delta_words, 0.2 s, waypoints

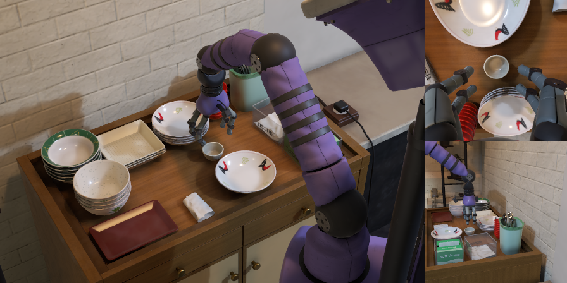R -29 1305 1538, 0 100 0, -85 0 -52, 72, tips 19 -44 147, 18 44 147, -18 44 146, -18 -44 147. Camera 2065, -1 66 75, 100 2 0

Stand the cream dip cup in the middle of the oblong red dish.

R left 1 down 22 open 1t500500500i500500500m500500500r500500500
